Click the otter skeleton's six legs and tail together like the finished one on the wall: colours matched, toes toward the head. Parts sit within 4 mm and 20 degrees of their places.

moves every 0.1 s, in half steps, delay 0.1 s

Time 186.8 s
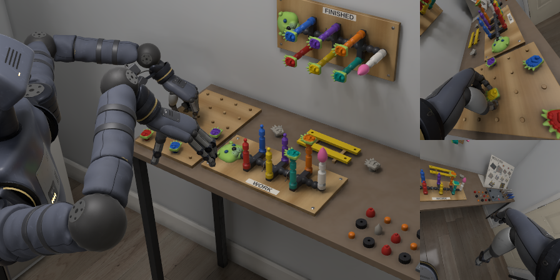C535 R471718545500600500600500506096t515488623i521606624m504606625r487607622l472604602e442688464 L461790687500600500405500532015t515475625i515432625m507456574r490460566l479461560e361730699

L500498500t500496499i500504499
L500488500t501490497i502510497m500500497r500499498l500499498
L500474500500498500500t502484495i503516495r500500497l501500497
L502456498500490500500t501483495i502516495m500500497
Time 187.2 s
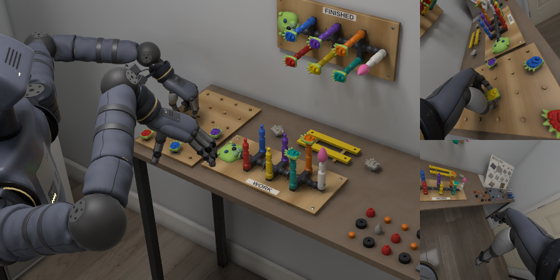C535 R471718545500600500600500506096t515488623i521606624m504606625r487607622l472604602e442688464 L462788687500600500405500532013t515473624i515434625m507456573r490460565l479461559e361730699

L504438494502482500500t501483495i502516495m500500497r500500497l501500497
L509424485500476500500m500500497r500500497
L519414477500470502500m500500497l500500497
L532418462500468502500m500500497r500500497l500500498
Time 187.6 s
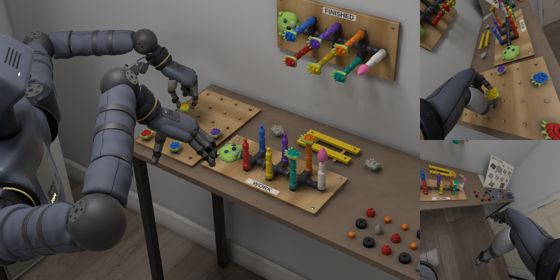C535 R471718545500600500600500506096t515488623i521606624m504606625r487607622l472604602e442688464 L463774685500600500402500518012t515472624i516434625m507456569r491460561l480461555e360729698

L545428447500466502500
L555442437500466502500t502483495m500500497r500500497l500499498
L560458429500466502500e596480499
Re500494498 L564474424500466500500m500500497r499499498e604472494
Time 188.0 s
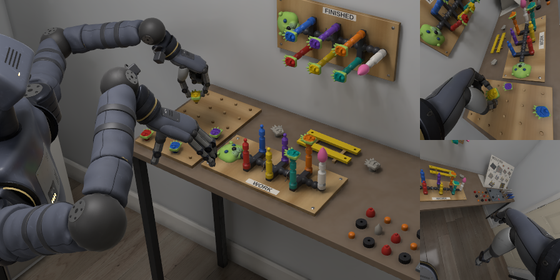C535 R471718545500600500600500506096t515488623i521606624m504606625r487607622l472604602e442688464 L473759673498600500400498492012t515472624i516434625m507456566r491460558l479460553e373728700

L566486422498468500500e609470484
L566494420498468502500m500499498l500499499
L566500420500466502500
L566500420500466500500r500499499l500499499
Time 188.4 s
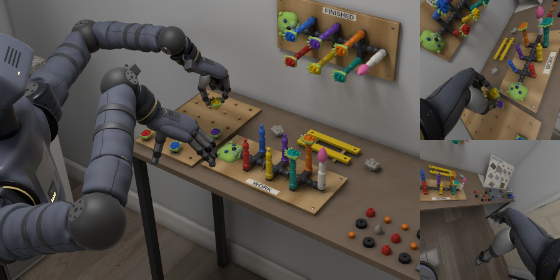C535 R471718545500600500600500506096t515488623i521606624m504606625r487607622l472604602e442688464 L488756656497600499405497468013t515472624i516434625m507456563r490459557l479459552e397722697

L566500420498466500500
L566502420498466500500
L566502422500468500500r500498499
L566502422500468502500e593480417
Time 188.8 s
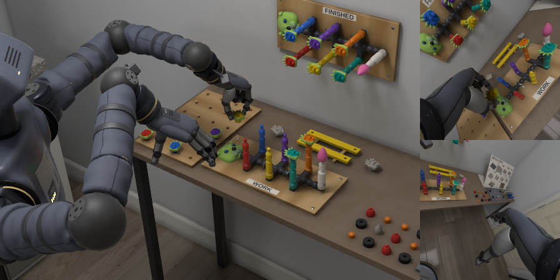C535 R471718545500600500600500506096t515488623i521606624m504606625r487607622l472604602e442688464 L504756637497600498419497442013t515472624i516434625m507455563r490458556l478459551e428717680

L564504422500468502500
L558506429500470500500
L549510439500474500500
L534516460498480500500
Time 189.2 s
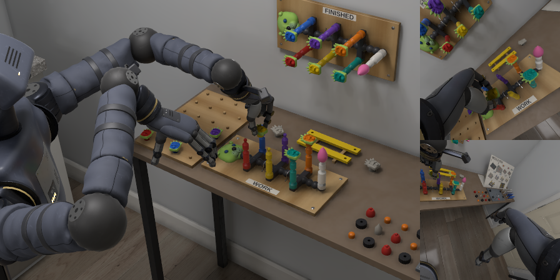C535 R471718545500600500600500506096t515488623i521606624m504606625r487607622l472604602e442688464 L517758621497600497434496425013t515472624i516434625m507455563r490457556l478459551e445715661

L519522477500486498500
L507514490500494498500
L502504498
hold
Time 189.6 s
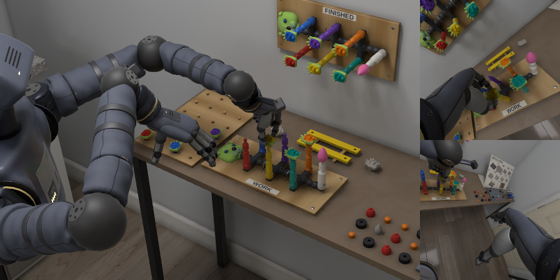C535 R471718545500600500600500506096t515488623i521606624m504606625r487607622l472604602e442688464 L520761618497600497439496421013t515472624i516434625m507455563r490457556l478459551e448716656

hold
L498506500498498500500
L496512500498498498500t502482495i502518495
L498516502
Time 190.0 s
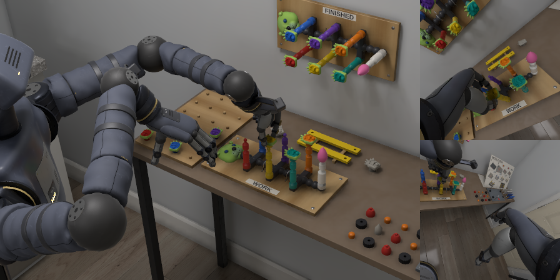C535 R471718545500600500600500506096t515488623i521606624m504606625r487607622l472604602e442688464 L520762618498600496439495421013t515472624i516434625m507455563r490457556l478459551e447717657

L500516502500500500500
L500516500
L500514500
L498516500500500502500
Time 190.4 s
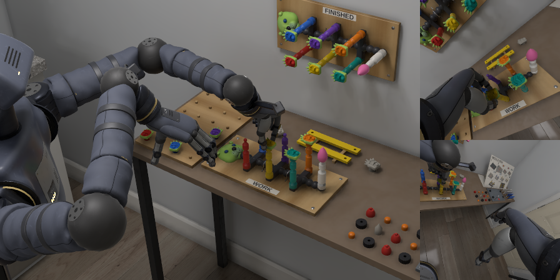C535 R471718545500600500600500506096t515488623i521606624m504606625r487607622l472604602e442688464 L520764618498600496439496421013t515473624i515434625m507455563r490457556l478459551e447719657

L500520502
L500520502
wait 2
L500512500
L500506500t501486496i502513496
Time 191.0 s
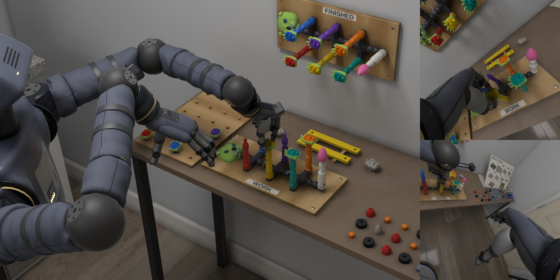C535 R470718545500600500600500506096t515488623i521606624m504606625r487607622l472604602e442688464 L519765618498600496439495421013t515473624i515434625m507455563r490457556l478459551e448719657

L500506500500500500500t501495499i501505499e500494500
L500504500t500501500i500499500
L498502500t500502500i500498500
L500502500t500503500i500497500
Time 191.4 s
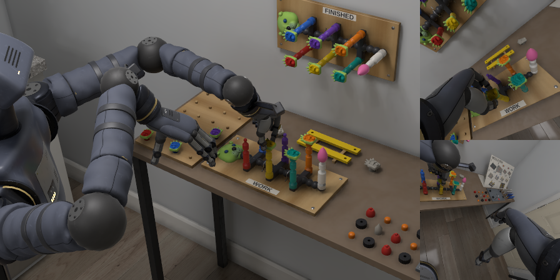C535 R471718545500600500600500506096t515488623i521606624m504606625r487607622l472604602e442687464 L519765618498600496439496421015t515475624i515433625m507455563r490457556l478459551e447718658

L500500500t500504500i500496500
L500496500t500509500i500491500m500501505r500502504l500500503
L500490500t500507500i500493500m500501506r500501504l500501503
L498482500t500504500m500500506r500502507l501502506
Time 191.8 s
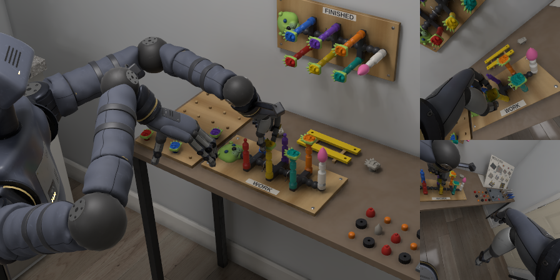C535 R471718545500600500600500506096t515488623i521606624m504606625r487607622l472604602e442687464 L519764618498600496439495421024t515481624i515426625m507456565r490458558l478459552e447718658

L492478508500508500500m499500506l500501503
L483478523500518500500m499500506r500500504l500500503
L472484540500528500500r500500502l500500502
L465490552502534498500r500500502
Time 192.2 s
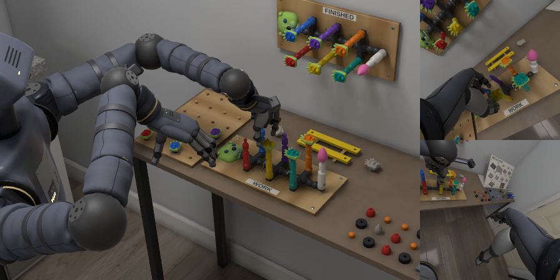C535 R471718545500600500600500506096t515488623i521606624m504606625r487607622l472604602e442687464 L517760621498600496432495427028t515483624i515424625m506456573r490459564l478460557e443716665

L461492558502536498500
L459494558500536500500r500500502l500500501
L459498558500536500500e428504568
L457500558500536500500
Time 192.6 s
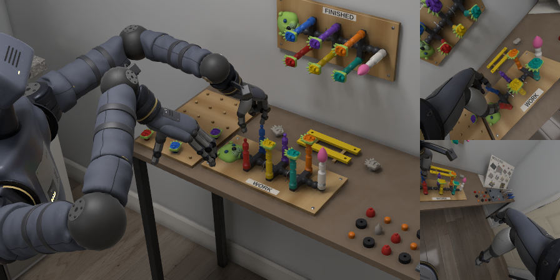C535 R471718545500600500600500506096t515488623i521606624m504606625r487607622l472604602e442687464 L509759632498600498417497445028t515483624i515424625m506456574r490459565l478460558e432718677

L457498558500536498500
L459500558500536498500l501501501
L459504560502534500500
L459506558502534500500
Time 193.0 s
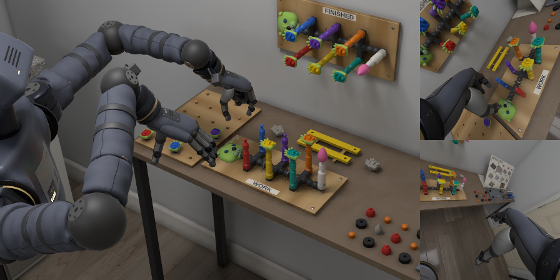C535 R471718545500600500600500506096t515488623i521606624m504606625r487607622l472604602e442687464 L499759647498600499404498473028t515483624i515424625m506456574r490459566l479461559e411721692

L459512556500536498500
L459518556500536498500
L461526556500536500500
L465536550500536500500
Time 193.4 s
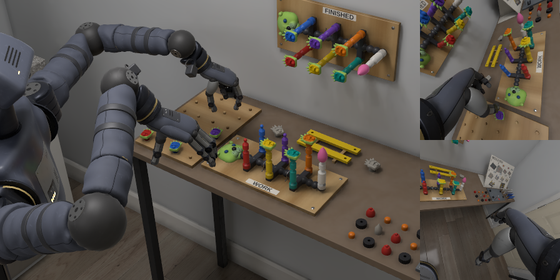C535 R471718545500600500600500506096t515488623i521606624m504606625r487607622l472604602e442687464 L491761658499600500400499496028t515483624i515424625m506456574r490459566l479461560e398724697

L470546542500536498500
L476554533500536498500
L485556525500534498500
L491552515500530500500
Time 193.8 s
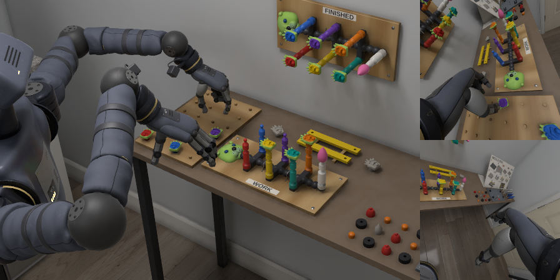C535 R471718545500600500600500506096t515488623i521606624m504606625r487607622l472604602e442687464 L484773668500600500404500527028t515483624i515424625m506456574r490459566l479461560e385728699

L496544506500522500500
L498532502500514500500
L498518500
L500504498502502500500
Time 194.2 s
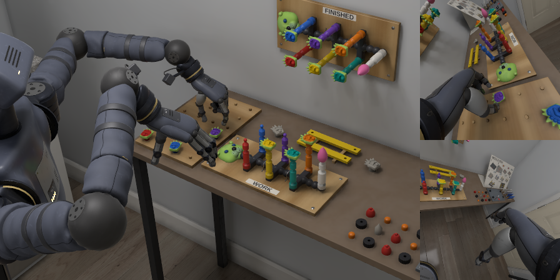C535 R471718545500600500600500506096t515488623i521606624m504606625r487607622l472604602e442687464 L483781669500600499409500540028t515483624i515424625m506456574r490459566l479461560e385728699

L500500498
hold
hold
hold
hold
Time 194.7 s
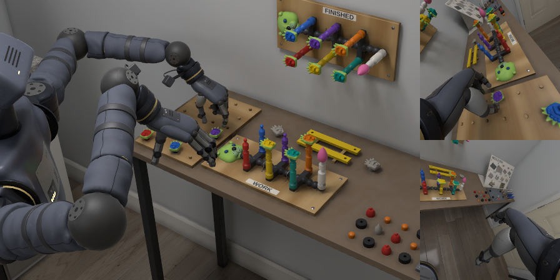C535 R471718545500600500600500506096t515488623i521606624m504606625r487607622l472604602e442687464 L483782669500600500409500541028t515483624i515424625m506456574r490459566l479461560e385728699

L498500500
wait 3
L502516500498502500500
L504530502
L502534502
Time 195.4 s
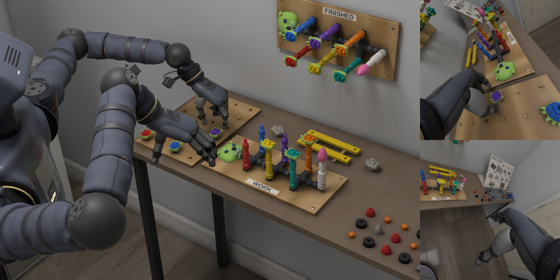C535 R471718545500600500600500506096t515488623i521606624m504606625r487607622l472604602e442687464 L483785669499600499409500542028t515483624i515424625m506456574r490459566l479461560e385729699

L502530500500500498500t500496500i500504500
L500520498t500495500i500505500
L500510500t500495500
Lt500496500i500505500
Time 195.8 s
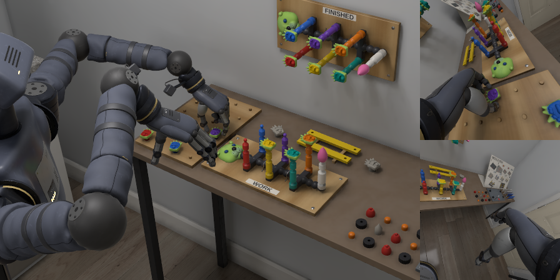C535 R471718545500600500600500506096t515488623i521606624m504606625r487607622l472604602e442687464 L484789669500600499409501542023t515479624i515427625m506456574r490459566l479461560e386730699

Lt500496500i500504500
L500500498t500496500i500505500
Lt500496500i500505500
Lt500495500i500505500
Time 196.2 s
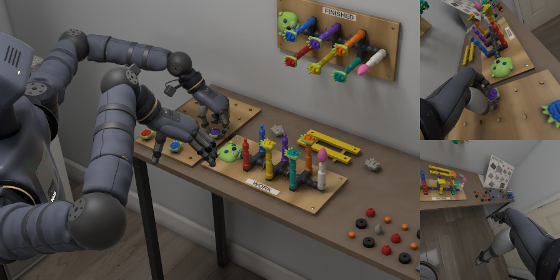C535 R471718545500600500600500506096t515488623i521606624m504606625r487607622l472604602e442687464 L484790669500600499409501542016t515475625i515432625m506456574r490459566l479461560e386730699

L500498500t500499500i500501500
L500490500t500493498i500506498m500500499r500500499l500500499
L500480500500498500500t501487496i502513496m500500497r500500497l500500497
L500466500500490500500t501483495i502517495l501500497
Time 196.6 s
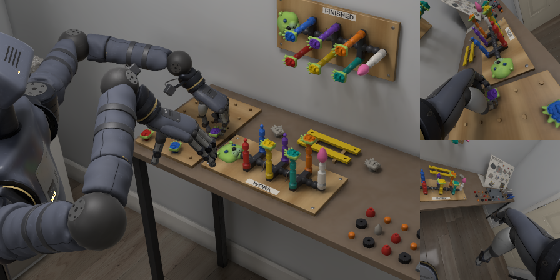C535 R471718545500600500600500506096t515488623i521606624m504606625r487607622l472604602e442687464 L484788669500600499409501541013t515473624i515433625m506456573r490459565l479461559e385729699

L500454498500482502500m500500497r500500497
L504440496502474502500m500500497r500500497l501499497
L508430492502468502500t501483495m500500497
L515428483500464500500m500500497r500500497
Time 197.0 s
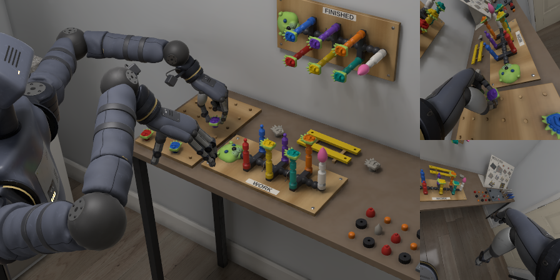C535 R471718545500600500600500506096t515488623i521606624m504606625r487607622l472604602e442687464 L484775669499600500403499523012t515473624i515434625m506456569r490460562l479460555e385728699

Re500500502 L523430475500464500500m500500497r500500497l500500498e534482494
L530438464500464502500
L536444458500464502500m500500497r499500497l500500498
L543458450500464502500
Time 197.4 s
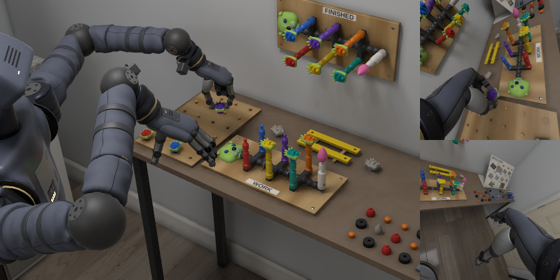C535 R471718545500600500600500506096t515488623i521606624m504606625r487607622l472604602e442688464 L491761661499600500400499496012t515473624i515434625m506456566r490460559l479460553e395724697

L549468447498464502500
L551480445498464502500m500499498r500499499l500499499
L553488443500464502500
L555494443500464502500e585478451
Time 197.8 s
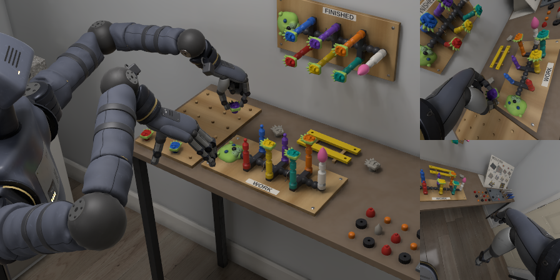C535 R471718545500600500600500506096t515488623i521606624m504606625r487607622l472604602e442687464 L500756651498600499404497472013t515473624i515434625m506456563r490459557l479460552e409721693

L555498445500466502500r500499499l500499499e581478445
L557500447500466500500e579482440
L559504451500464500500
L562504456500464502500r500498499
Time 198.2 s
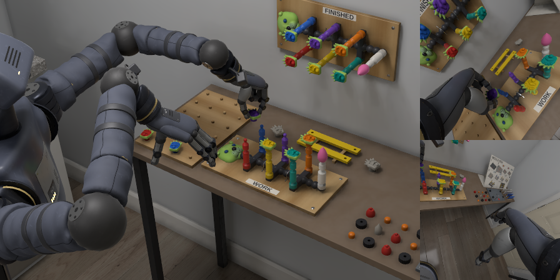C535 R471718545500600500600500506096t515488623i521606624m504606625r487607622l472604602e442687464 L515756638497600498417496445013t515473624i515434625m506455563r490458556l478458551e432716677

L564506464500464502500
L563508478500468500500
L556510491500472500500
L538516498500478500500
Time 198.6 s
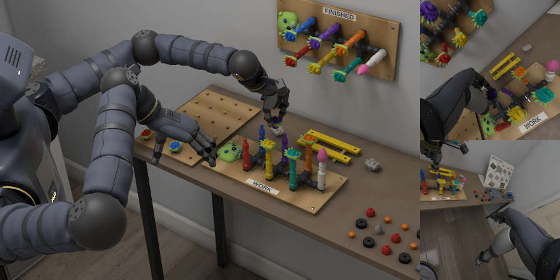C535 R471718545500600500600500506096t515488623i521606624m504606625r487607622l472604602e442687464 L528758633497600497433495426013t515472624i515434625m506455563r490457556l478458551e445716661

L522520501500486498500
L508512502500494498500
hold
hold
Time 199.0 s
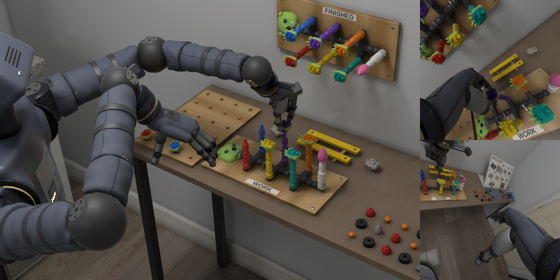C535 R471718545500600500600500506096t515488623i521606624m504606625r487607622l472604602e442687464 L531760633497600496438495422013t515472624i515434625m506455563r490457556l478458551e447718657

L500500500
Li503517495
L502506500500498500500
L502514500502496498500
L500518500
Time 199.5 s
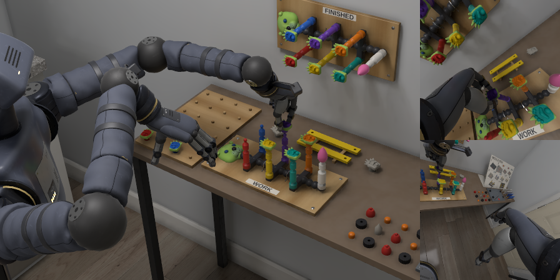C535 R471718545500600500600500506096t515488623i521606624m504606625r487607622l472604602e442688464 L531761633498600496439496421013t515473624i515434625m506455563r490457556l478458551e448718657

L500516500
L500514500
L500514500500500502500e500498498
L500516502
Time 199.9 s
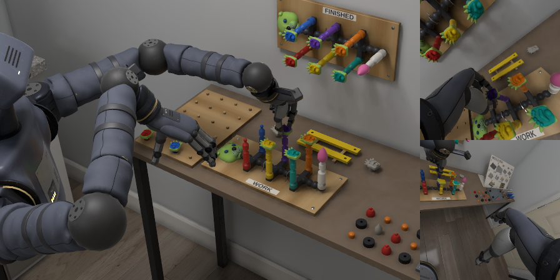C535 R471718545500600500600500506096t515488623i521606624m504606625r487607622l472604602e442688464 L531764633499600497439497420013t515473624i515434625m506455563r490457556l478458551e448720657

L500520502
hold
hold
L500512500
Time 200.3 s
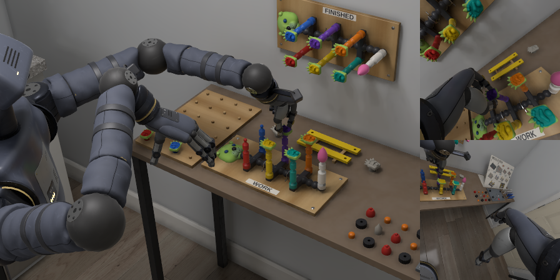C535 R470718545500600500600500506096t515488623i521606624m504606625r487607622l472604602e442688464 L531765633498600497439497420013t515473624i515434625m506455563r490457556l478458551e448719657

L500506498t502486497i502513497
L500506498500500500500t501495499i501504499
L500504500t500501500i500499500
Lt500502500i500498500
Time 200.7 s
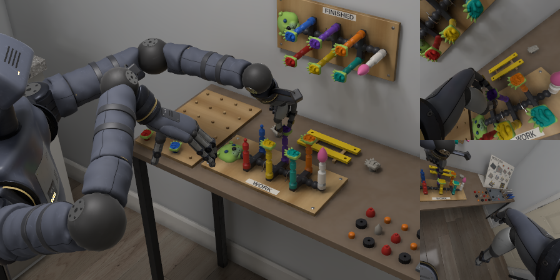C535 R471718545500600500600500506096t515488623i521606624m504606625r487607622l472604602e442688464 L531765633499600497439497420014t515474624i516433625m506455563r490457556l478458551e448719657

L500502500t500503500i500497500
L500500500t500504500i500496500
L500496500t500508500i499493500m500501505r500502504l500501504
L500486500t500506500m500501506l500501503
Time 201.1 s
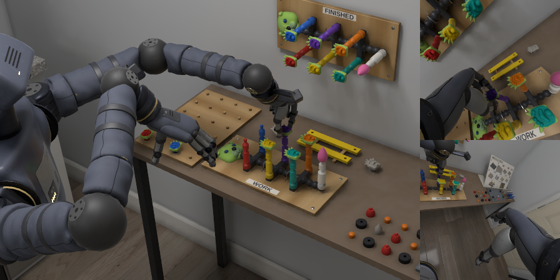C535 R471718545500600500600500506096t515488623i521606624m504606625r487607622l472604602e442688464 L531765633498600497439497420021t515478624i515428625m506455564r490457556l478459551e448719657

L496476500i500496500m500500506r500502507l501502506
L476476507500508500500i500498500m500500506r500501504l500501503
L455480519500518500500m500500505r500500504
L434484530500526500500m500501504r500500502l500500502
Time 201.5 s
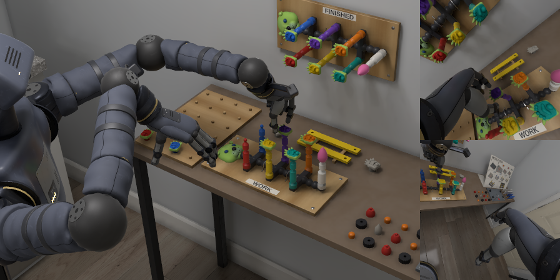C535 R471718544500600500600500506096t515488623i521606624m504606625r487607622l472604602e442688464 L528761634498600498436497423027t515482624i515424625m506456571r490459562l478461556e446717659

L418490535500532500500m500500502r500500502
L410494537500534500500r500500502e417500589
L406496537500534500500l501500502e409502583
L406498537500534500500r500501501e404510575
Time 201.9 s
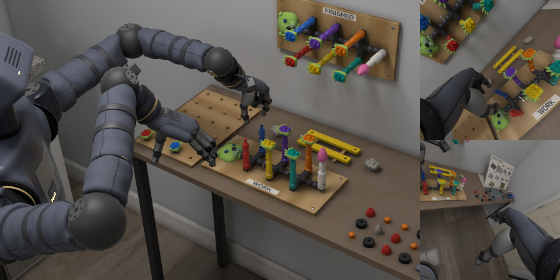C535 R471718545500600500600500506096t515488623i521606624m504606625r487607622l472604602e442688464 L507759643498600499418498443027t515482624i515424625m506456574r490459565l478461558e426717682

L406500537500534500500e398514568
L406500537500536500500
L406500537500536500500
L406498537500534500500
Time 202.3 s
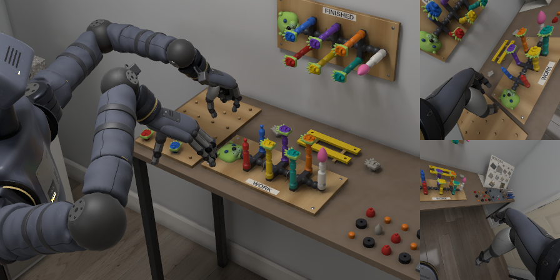C535 R471718545500600500600500506096t515488623i521606624m504606625r487607622l472604602e442688464 L487759651499600499406499467027t515482624i515424625m506456574r490460566l479461559e402721695

L406500537500534502500
L406500539500534500500
L406500539500534500500
L408502537500534500500
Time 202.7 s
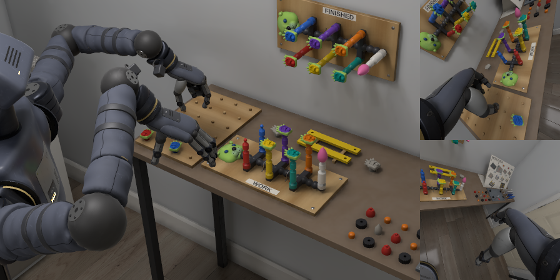C535 R471718545500600500600500506096t515488623i521606624m504606625r487607622l472604602e442688464 L466759659499600500400499492027t515482624i515424625m506456574r490460566l479461559e375727700

L408506537500534500500
L408516537500534500500e384534474
L410526537500534500500
L418540535500536500500
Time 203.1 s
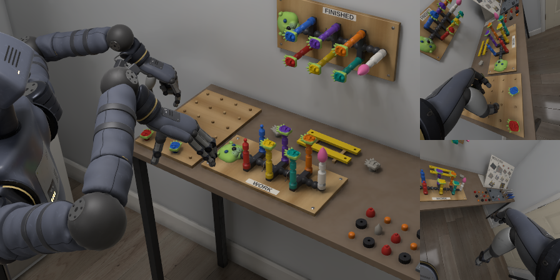C535 R471718545500600500600500506096t515488623i521606624m504606625r487607622l472604602e442687464 L448761666500600500401500515027t515482624i515424625m506456574r490460566l479461559e354732697

L426556530500536502500
L447564521500532502500e440524469
L469566514500528500500
L484558509500522500500
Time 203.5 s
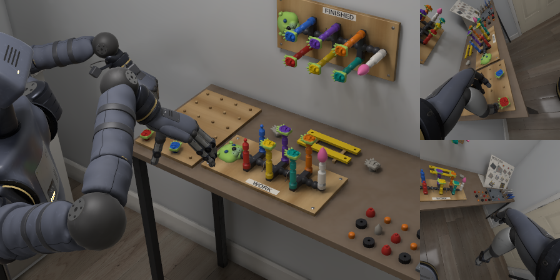C535 R471718545500600500600500506096t515488623i521606624m504606625r487607622l472604602e442687464 L434774671500600500408500539027t515482624i515424625m506456574r490460566l479461559e336738689

L494544504502514500500
L498524500502506500500
hold
L500500500
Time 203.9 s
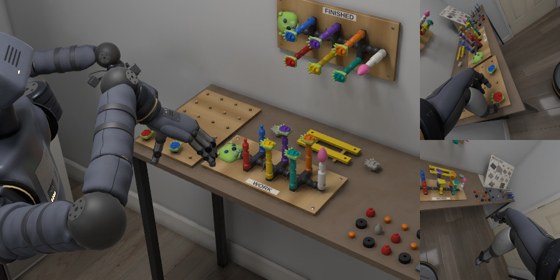C535 R471718545500600500600500506096t515488623i521606624m504606625r487607622l472604602e442687464 L432781672500600500412500547027t515482624i515424625m506456574r490460566l479461559e333738687

hold
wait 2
L500516502500502500500
L500532502
L500534502498502500500
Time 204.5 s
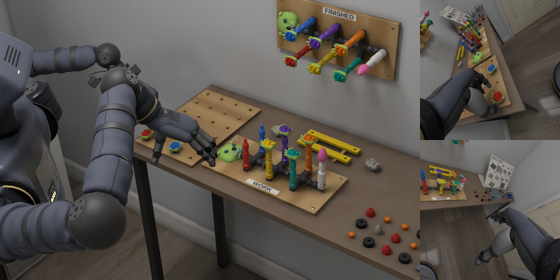C535 R471718545500600500600500506096t515488623i521606624m504606625r487607622l472604602e442687464 L432784672500600500412500548027t515482624i515424625m506456574r490460566l479461559e334738687

L500530502t500496500i500504500
L500520500500500500500t500495500
L500510500i500504500
L500504498t500496500i500504500
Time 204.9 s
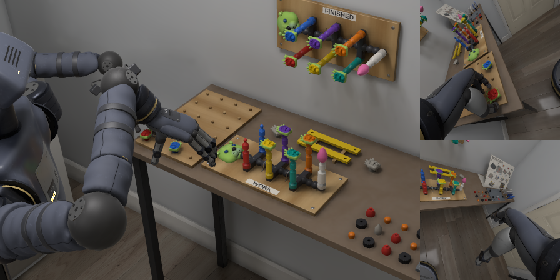C535 R471718545500600500600500506096t515488623i521606624m504606625r487607622l472604602e442687464 L433789673500600500412500548022t515479624i515427625m506456574r490460566l479461559e334738688

Lt500497500i500504500
Lt500497500i500504500
Lt500497500i500504500
Lt500496500i500504500
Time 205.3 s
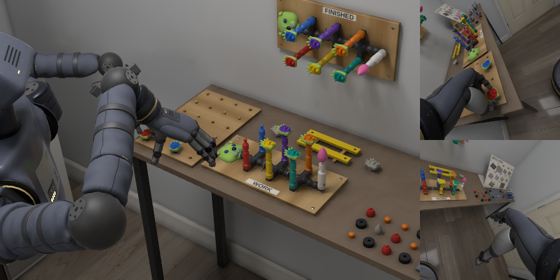C535 R471718545500600500600500506096t515488623i521606624m504606625r487607622l472604602e442687464 L433790672500600500412500548017t515476624i515431625m506456574r490460566l479461559e334738688

L500498500i500504500
L500488500t500498500i500503500e502506500
L500476500500498500500t501492498i501509498m500500498r500499498l500500499e498508498
L502462500500492500500t501485496i502515496m500500497r500500497l500500497e496504498
